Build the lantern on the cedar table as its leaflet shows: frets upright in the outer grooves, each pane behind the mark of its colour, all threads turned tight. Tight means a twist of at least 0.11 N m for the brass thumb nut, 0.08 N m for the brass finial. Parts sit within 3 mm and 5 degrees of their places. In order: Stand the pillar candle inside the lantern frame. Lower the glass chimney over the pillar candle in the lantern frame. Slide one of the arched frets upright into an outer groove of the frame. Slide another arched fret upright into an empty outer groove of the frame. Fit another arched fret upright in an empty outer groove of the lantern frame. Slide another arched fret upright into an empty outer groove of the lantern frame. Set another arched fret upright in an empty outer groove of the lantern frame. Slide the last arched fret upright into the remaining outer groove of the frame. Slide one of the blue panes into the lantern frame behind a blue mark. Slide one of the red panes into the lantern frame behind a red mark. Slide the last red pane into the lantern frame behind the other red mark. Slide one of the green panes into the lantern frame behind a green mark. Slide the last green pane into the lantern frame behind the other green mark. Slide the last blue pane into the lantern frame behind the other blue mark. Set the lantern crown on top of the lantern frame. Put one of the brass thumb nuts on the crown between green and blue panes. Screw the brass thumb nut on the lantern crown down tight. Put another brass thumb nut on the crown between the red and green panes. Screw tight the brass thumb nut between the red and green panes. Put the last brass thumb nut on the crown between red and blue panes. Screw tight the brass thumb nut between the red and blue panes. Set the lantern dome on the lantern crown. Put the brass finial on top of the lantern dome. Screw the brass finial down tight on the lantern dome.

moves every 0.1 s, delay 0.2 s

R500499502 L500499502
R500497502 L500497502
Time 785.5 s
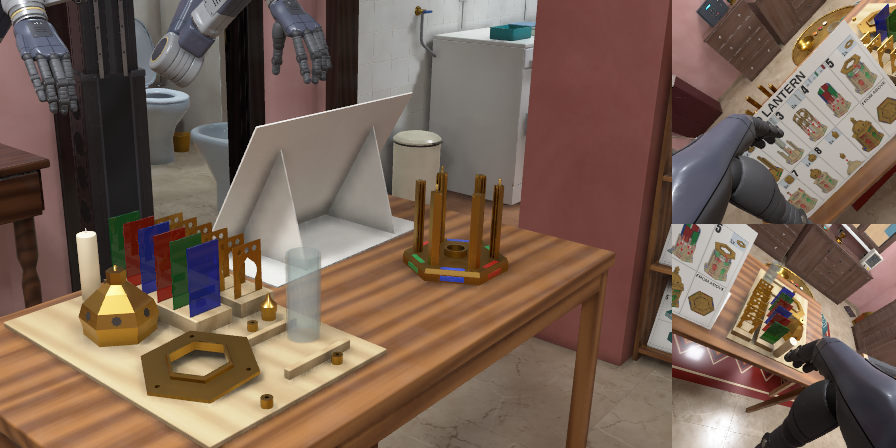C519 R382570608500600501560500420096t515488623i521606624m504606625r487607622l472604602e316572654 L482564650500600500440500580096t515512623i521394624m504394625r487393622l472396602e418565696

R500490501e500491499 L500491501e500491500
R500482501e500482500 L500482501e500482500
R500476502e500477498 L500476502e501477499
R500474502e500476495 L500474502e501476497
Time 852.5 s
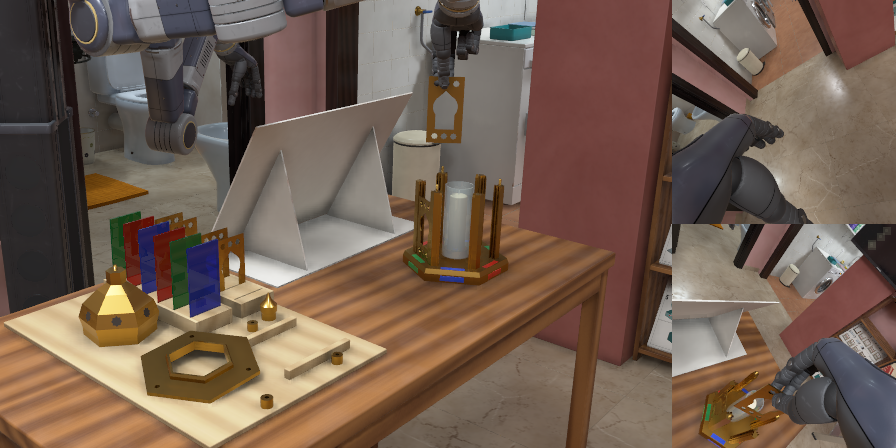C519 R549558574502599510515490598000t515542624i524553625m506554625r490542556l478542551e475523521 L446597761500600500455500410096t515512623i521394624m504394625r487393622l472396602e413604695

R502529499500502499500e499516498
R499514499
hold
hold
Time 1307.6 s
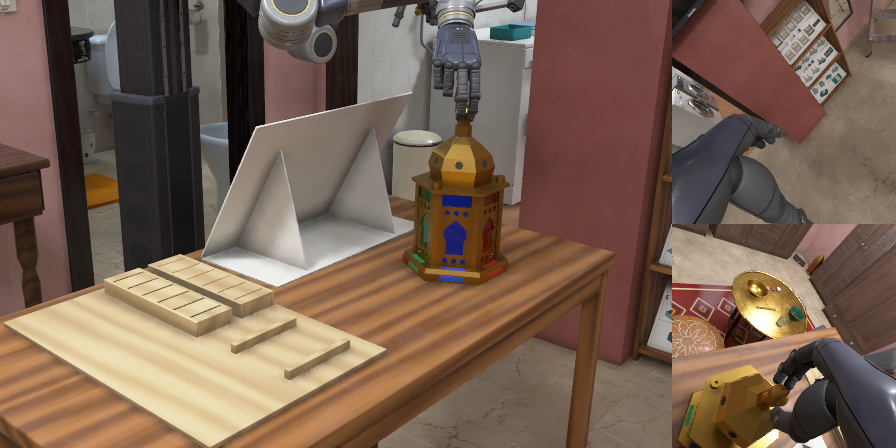C519 R556570589500600500500500400026t511527624i524567625m506568625r490541559l478540554e482532594 L551551766500600500415500447096t515512623i521394624m504394625r487393622l472396602e488559727

Rt502500501r500500504l500500504
Rt502503501i500496500m500495500r499500504l500500503
hold
Rt501505500m500495500
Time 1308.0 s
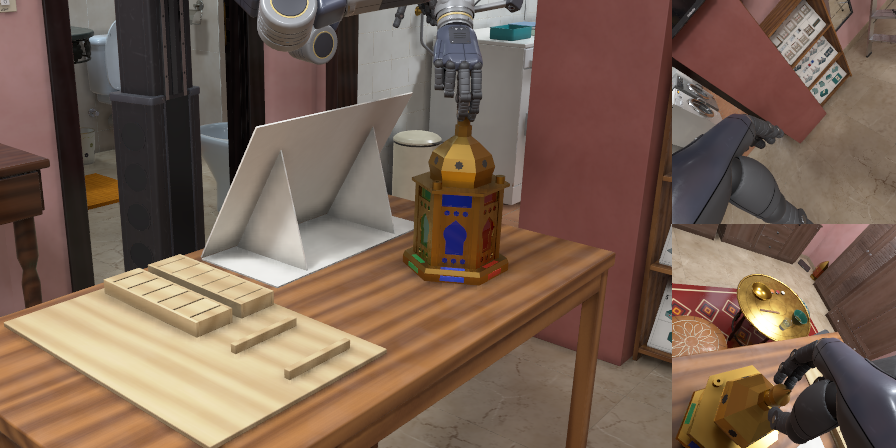C519 R556570589500600500500500400026t514526624i524567625m506568625r491540564l479539558e482532594 L551551766500600500415500447096t515512623i521394624m504394625r487393622l472396602e488559727

Rt500501500i499500500m500499500
Rt501510497i499497499m500496498r500500499l500500499
Rt502519494i499492498m499492496r500500497l501500497
Rt503526490i498488496m499488494
Rt502524491i498488496r500500497
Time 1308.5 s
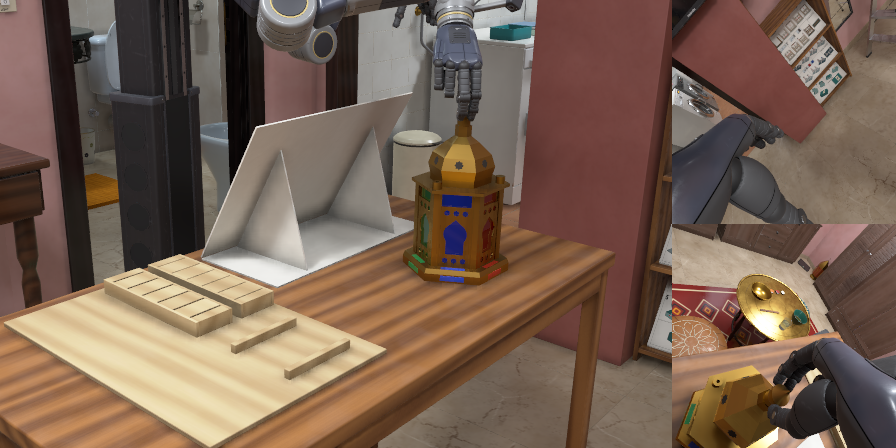C519 R556570589500600500500500400019t515530624i524564625m506564625r490540565l479539559e482532594 L551551766500600500415500447096t515512623i521394624m504394625r487393622l472396602e488559727

R499499499500505500500i498488496m500488495r500500497l501500497
R499500499500515500500
R499501499500525500500t503524491r500500497
R498500499500532500500r500501497l500500498
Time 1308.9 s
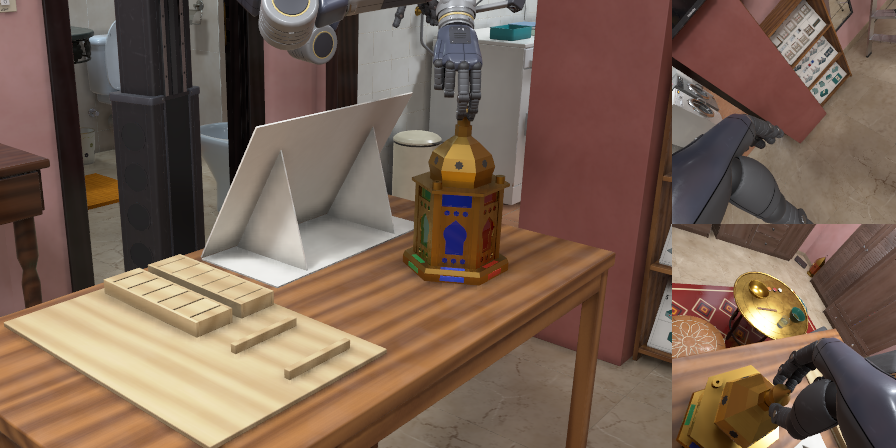C519 R556570589500600500490500400018t513531624i524563625m506564625r490540561l479539555e484530596 L551551766500600500415500447096t515512623i521394624m504394625r487393622l472396602e488559727

R498500499500533500500
R497500499500530500500t510524492m499487495r500501498l500501498
R497500500500522500500
R496500501500511500500t515524492i498492498r500501498
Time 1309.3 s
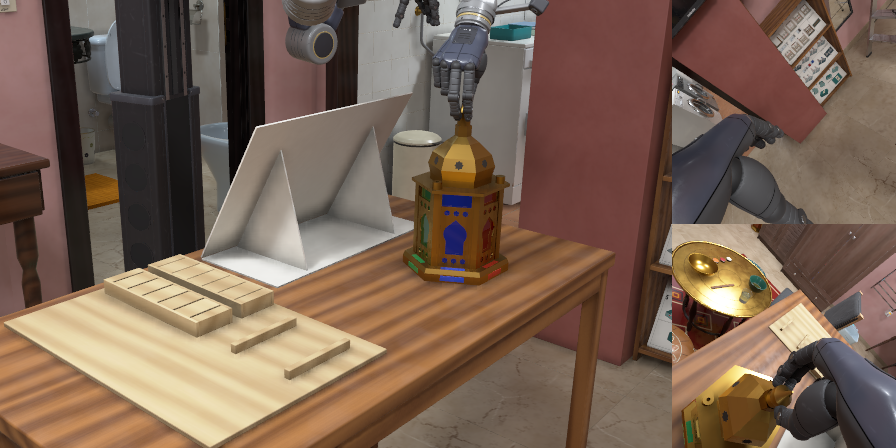C519 R557570589500600500447500415016t506531623i524561624m507564625r490541558l479539553e493520605 L551551766500600500415500447096t515512623i521394624m504394625r487393622l472396602e488559727

Rt517524492m499486494l500501499
hold
Rt518523492i497490497r500501499l500501499
hold
Rt519523491i497489496r500502499e501500505
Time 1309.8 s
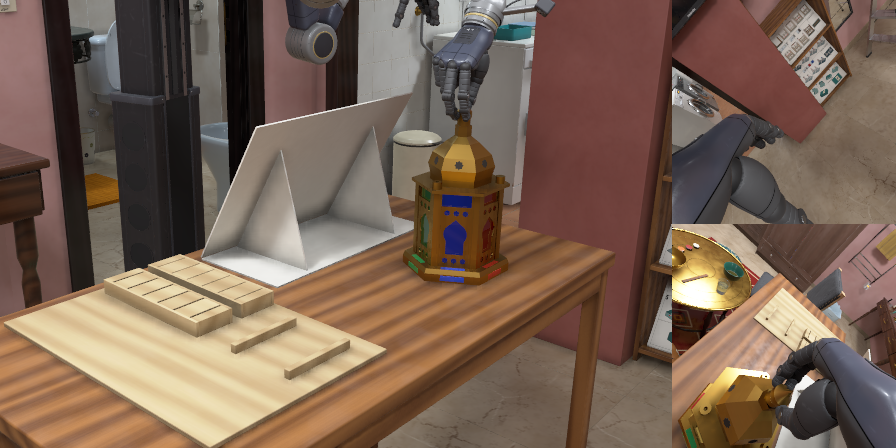C519 R557570589500600499439499421015t506532623i524562625m506564625r490542556l478541551e495516607 L551551766500600500415500447096t515512623i521394624m504394625r487393622l472396602e488559727

Re500502510
Rt520524491e500502512
Re501501512
Re501500512
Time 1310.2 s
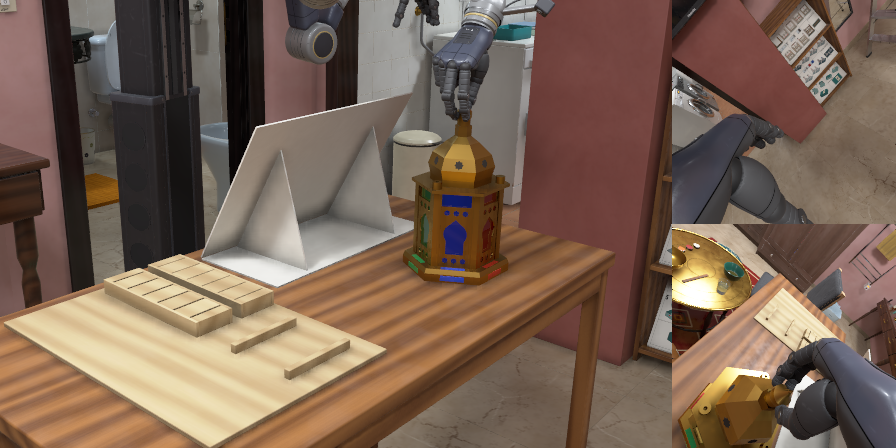C519 R556570589500600500439500421015t507532623i525561625m506564625r490543556l478541551e495518610 L551551766500600500415500447096t515512623i521394624m504394625r487393622l472396602e488558727

Re501499512
Re501498512
Re502498511
Re502497511
